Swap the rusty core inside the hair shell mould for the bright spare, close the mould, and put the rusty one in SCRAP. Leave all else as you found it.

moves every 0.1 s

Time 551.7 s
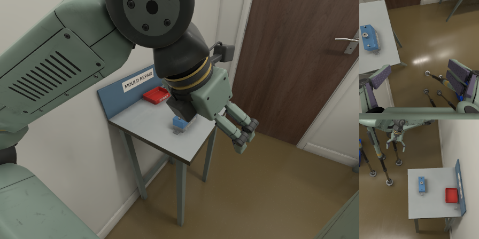C539 R517556313541587526566492425120e416551289

hold
B504497500
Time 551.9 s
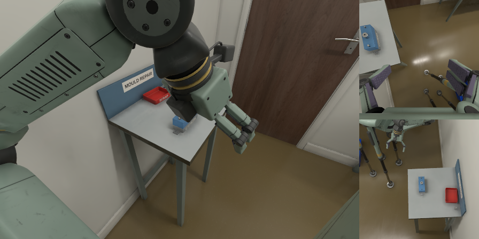C539 R517556313541587526566492425120e416551289

B512489500
B523479500
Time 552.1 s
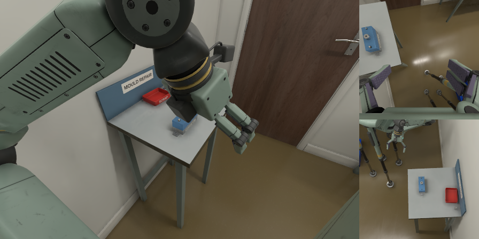C539 R517556313541587527566492425120e416551288

B533471500
B537468500
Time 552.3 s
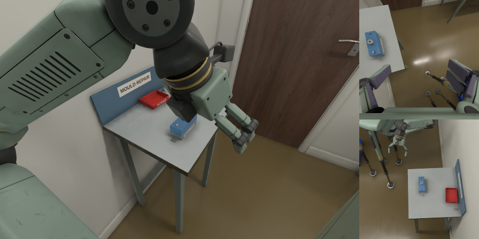C539 R516556313541587527566492425120e415551286

B535469500
B527476500
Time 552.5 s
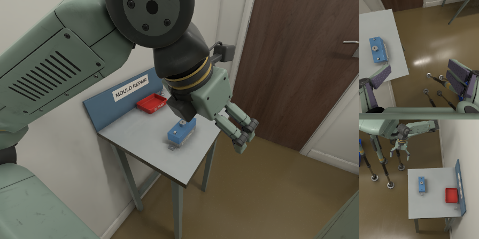C539 R517556313541587526566492425120e415551286

B516486500
hold
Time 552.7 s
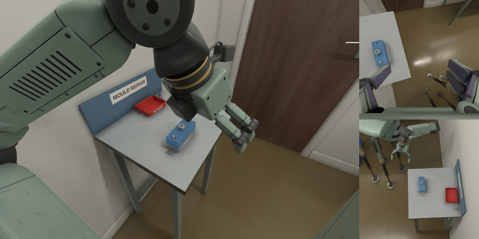C539 R517556313541588526565492425120e416551288

hold
hold
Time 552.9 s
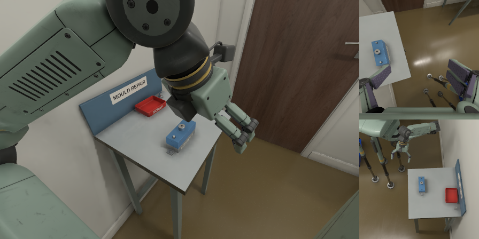C539 R517556313541587526565492425120e416551289

hold
hold
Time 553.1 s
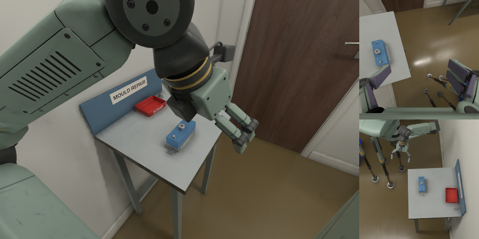C539 R517556313541587526566492425120e416551289

hold
R497504506501498500460
R493509513501495500460
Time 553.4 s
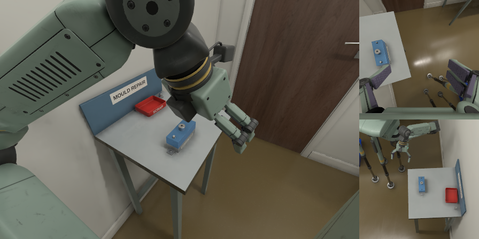C539 R516557314541587527566492425120e415552288

R486517524502490500460
R481524534503486500460
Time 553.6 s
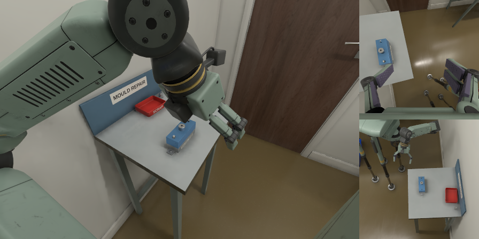C539 R514560319539587531571493430109e414554287

R477529540504483501460
R475531543504482501460
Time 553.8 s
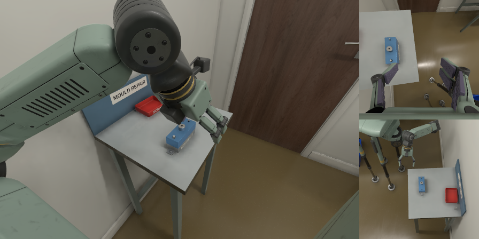C539 R509566327534586537579495439091e411556283

R476530543504482501460e492511491
R476532545505481500460e494512494
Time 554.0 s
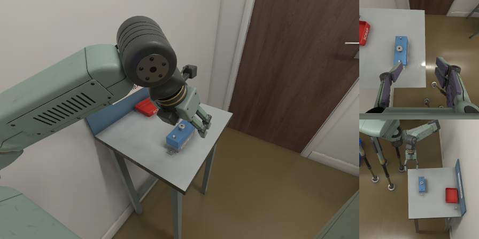C539 R504572336529586543586497449072e409558282

R480532544505481500466
R485530541504483501500
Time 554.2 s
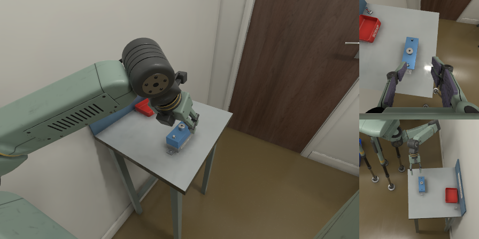C539 R500579345523584549592498461054e409560281

R491525534504486501500
R497519525503490500500
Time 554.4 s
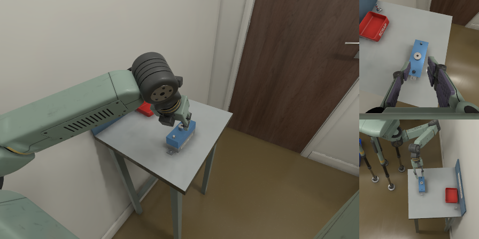C539 R497585353517583553596499471038e409560282

R500511514502494500500
R501506508501497500500
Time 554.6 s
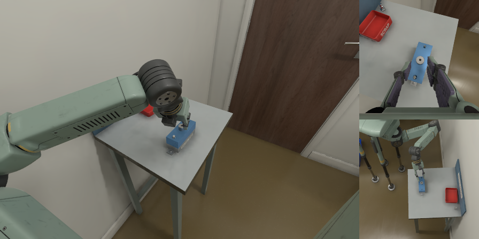C539 R497588356514582555597500475039e410559284

hold
hold
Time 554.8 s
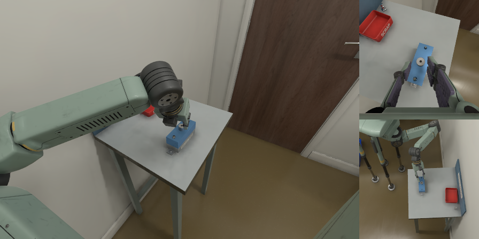C539 R497588357514582555597500476039e410559284

R500500500
hold
R500501501
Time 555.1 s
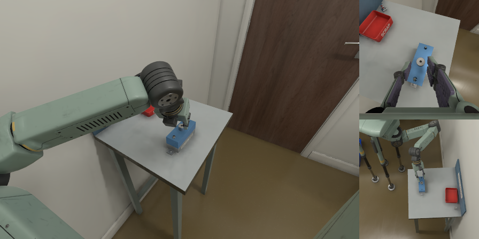C539 R497588357514582555597500476039e410559284

R501504503
R503509506
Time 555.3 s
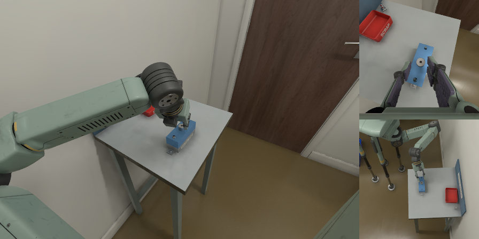C539 R498589358514582555597500476039e411560285

R505513509
R505514510500499500500
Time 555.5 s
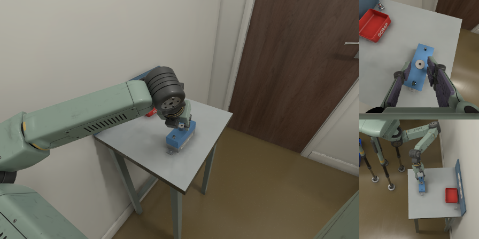C539 R499592360514582555597500476039e411560286

R504510508
R503506505
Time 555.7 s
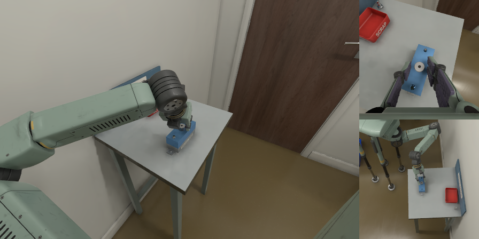C539 R500594362513582555597500477039e412561288

R501503502
R500502501
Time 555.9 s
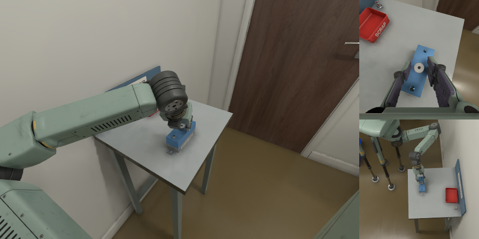C539 R500595362513582555597500477039e412561288

hold
hold
R500500500500500500462
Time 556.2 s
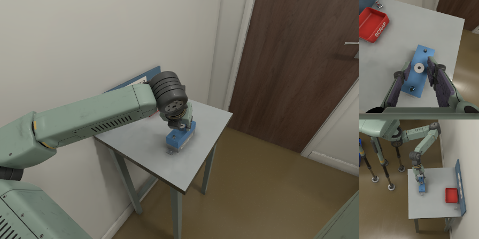C539 R500595362513582555597500477039e412561289

hold
hold
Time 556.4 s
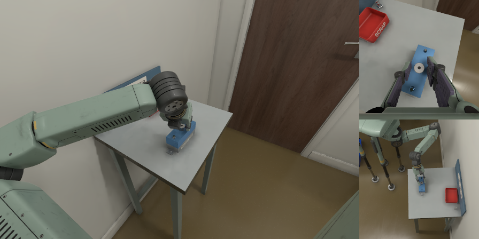C539 R500595362513582555597500477034e412561289

hold
hold
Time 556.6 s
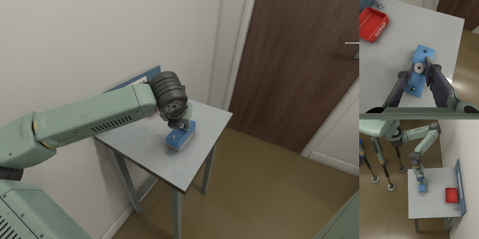C539 R500595362513582555597500477026e412561289

hold
hold
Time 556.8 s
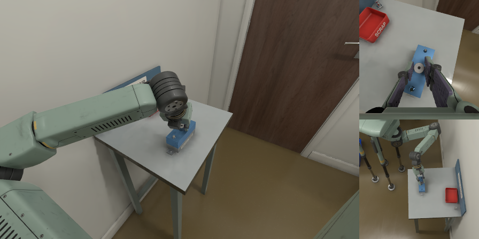C539 R500595362513582555597500477026e412561289

hold
R500495500
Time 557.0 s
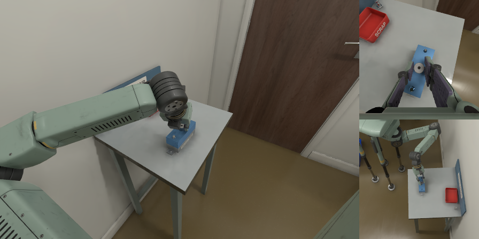C539 R500595362513582555597500477025e412561289

R500488500
R500476500
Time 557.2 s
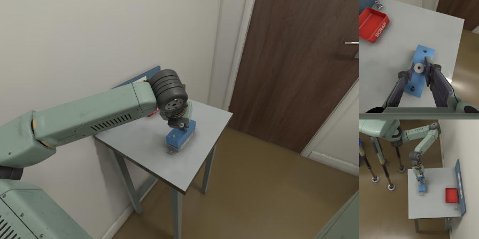C539 R500593362513583555597500477025e412560288

R500468500
R500470499
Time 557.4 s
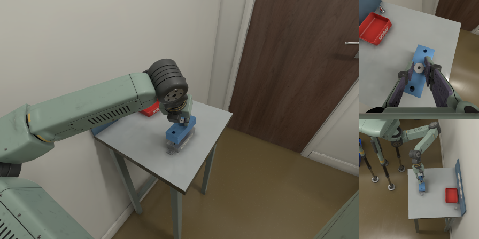C539 R500587362513583555597500477025e413557288

R500478499
R500488500
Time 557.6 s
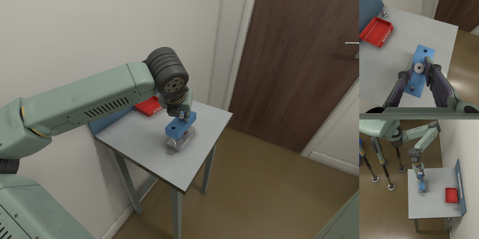C539 R500583362513582555597500477025e414555288

R500495500501500500500
hold
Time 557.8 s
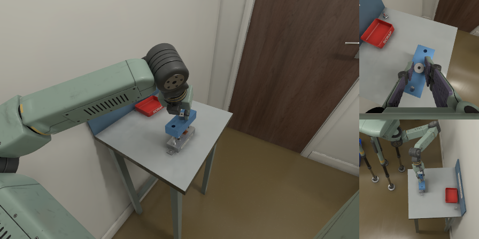C539 R500582362513582555597500477025e414555288

hold
R494497501
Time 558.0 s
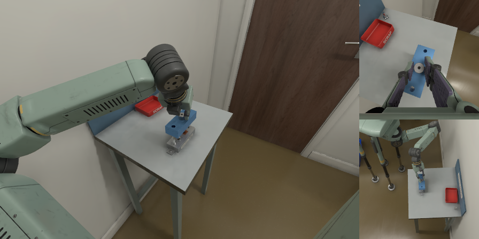C539 R500582362513582556597500477025e414555288

R486496503
R473495505
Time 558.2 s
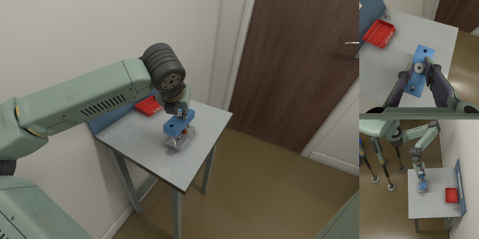C539 R497581363513582556597500477025e413556287

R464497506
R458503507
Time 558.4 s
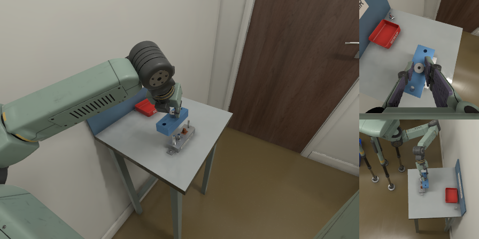C539 R490581364513582555597500477025e410559283

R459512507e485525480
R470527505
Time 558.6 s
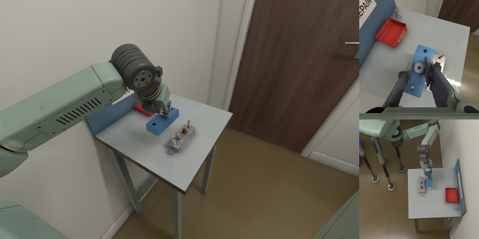C539 R481583366513582556597500477025e407564278

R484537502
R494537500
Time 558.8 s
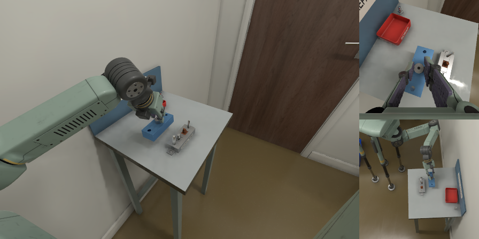C539 R477591366513582556597500477010e405570275

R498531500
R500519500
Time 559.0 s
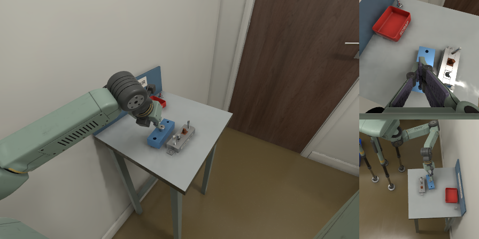C539 R476598366513582556597500477000e404573274

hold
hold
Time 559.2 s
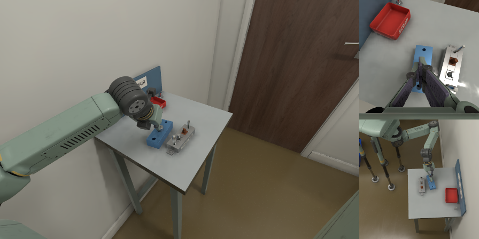C539 R476599366513582556597500477000e404574274

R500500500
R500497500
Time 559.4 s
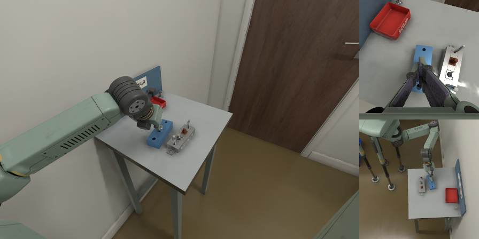C539 R476599366513582556597500477000e404574274

R500490500
R504483500500502500523
